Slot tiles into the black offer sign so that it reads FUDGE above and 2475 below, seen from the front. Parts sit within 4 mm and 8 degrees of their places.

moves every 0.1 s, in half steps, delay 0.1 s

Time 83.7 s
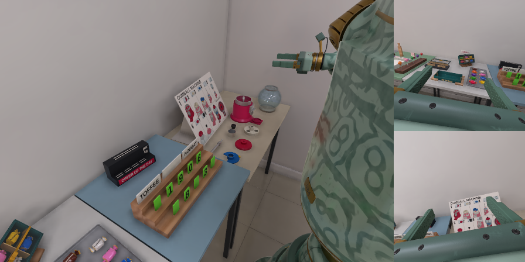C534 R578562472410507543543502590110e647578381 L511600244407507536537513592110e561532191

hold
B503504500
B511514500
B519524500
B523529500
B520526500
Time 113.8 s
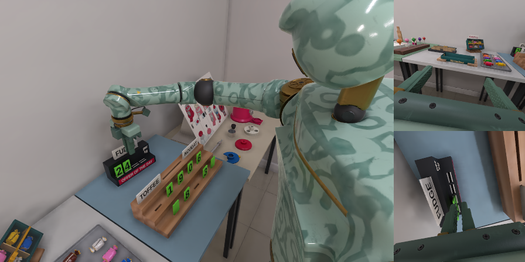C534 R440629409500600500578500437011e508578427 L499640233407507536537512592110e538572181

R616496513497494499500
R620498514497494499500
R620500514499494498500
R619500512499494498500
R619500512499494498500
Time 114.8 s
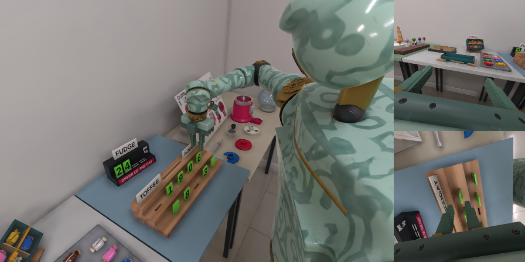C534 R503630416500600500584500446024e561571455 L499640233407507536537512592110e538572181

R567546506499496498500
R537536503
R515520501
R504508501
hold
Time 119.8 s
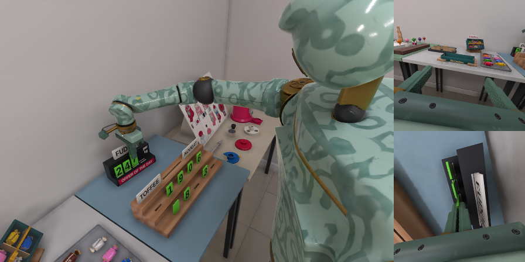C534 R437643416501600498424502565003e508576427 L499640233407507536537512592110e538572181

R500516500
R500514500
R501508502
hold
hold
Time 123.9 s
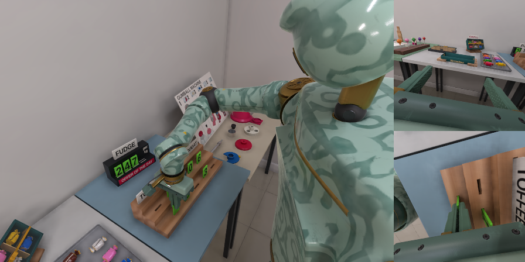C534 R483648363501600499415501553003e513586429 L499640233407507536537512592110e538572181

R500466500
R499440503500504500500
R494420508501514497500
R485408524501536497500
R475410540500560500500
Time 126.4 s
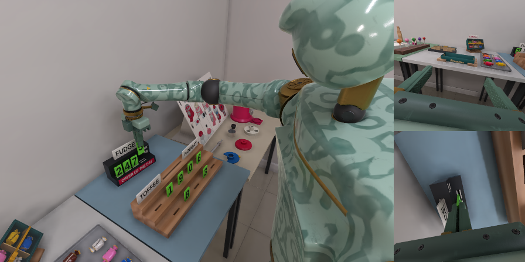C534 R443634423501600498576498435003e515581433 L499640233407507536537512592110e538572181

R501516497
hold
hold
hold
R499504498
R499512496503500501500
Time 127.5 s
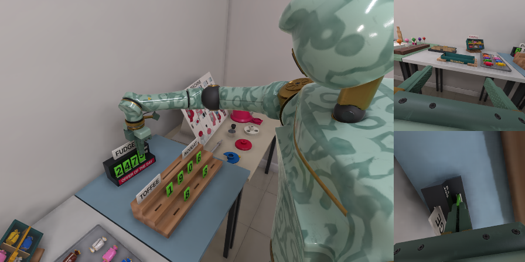C534 R443643423500600500576500435003e515585432 L499640233407507536537512592110e538572181

R500514500
hold
R500504500
hold
hold
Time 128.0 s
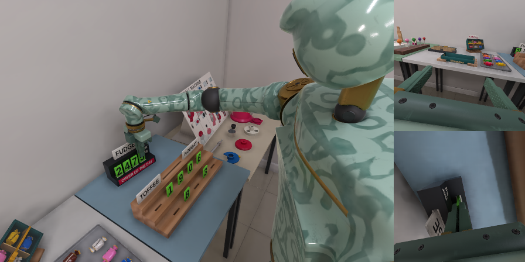C534 R443646423500600500576500435003e515587431 L499640233407507536537512592110e538572181

R500504500500500500510
R500504500500500500508
hold
hold
R502492499
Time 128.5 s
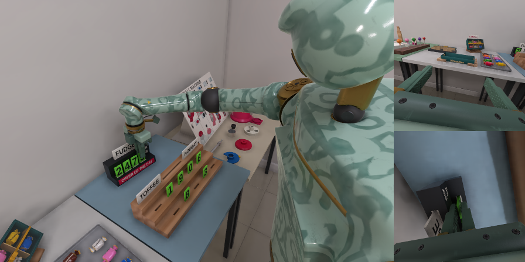C534 R443646423500600500576500435011e515587431 L499640233407507536537512592110e538572181

R502482499
R502468499501500502500
R503456501499500504500
R509450501498500513500
R515446501496500527500
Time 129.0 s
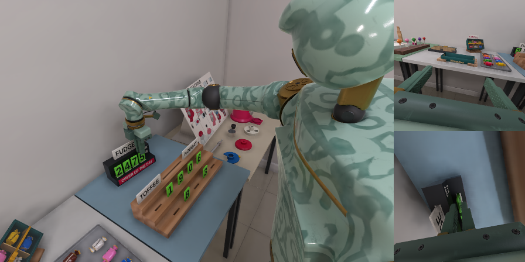C534 R443640423498600500576501435011e516584433 L499640233407507536537512592110e538572181

R520446504495500537524
R523444505494500540500
R525446505495500542540
R525448505495500542540
R525452505495500542540
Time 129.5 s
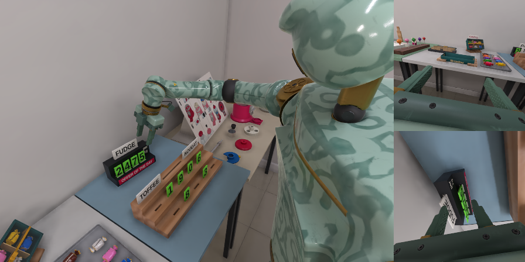C534 R448626423470595497573521434049e536585446 L499640233407507536537512592110e538572181

R524456503493500542535
R524466503495500542500
R523474505494500540500
R520482504494500533500
R515490501497500524500
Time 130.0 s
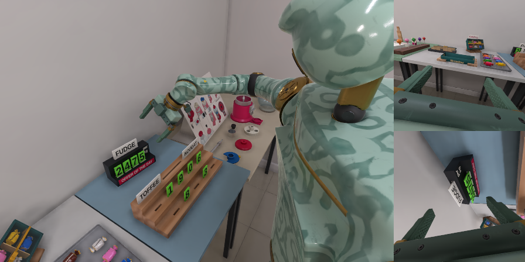C534 R455614425432573494557547432110e560580454 L499640233407507536537512592110e538572181

R508496499498498513500
hold
R500500500501500502500
hold
hold
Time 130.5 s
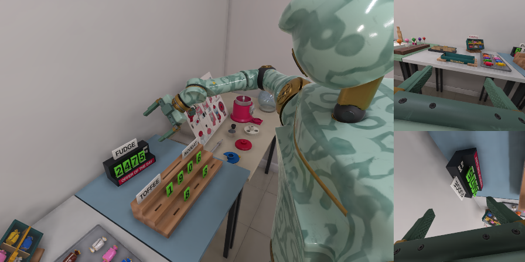C534 R457613425424564492551552432110e567575455 L499640233407507536537512592110e538572181

hold
hold
hold
hold
hold
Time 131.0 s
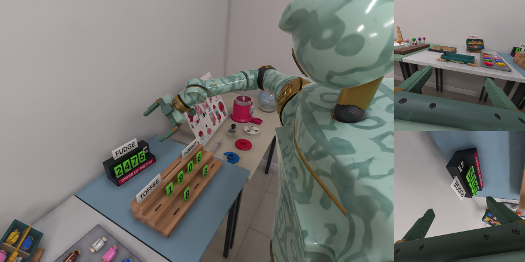C534 R457613425424564492551552432110e567576455 L499640233407507536537512592110e538572181

hold
hold
hold
hold
hold
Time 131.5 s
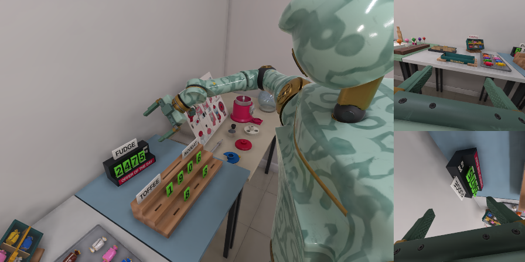C534 R457613425424564493551552432110e567576455 L499640233407507536537512592110e538572181

done
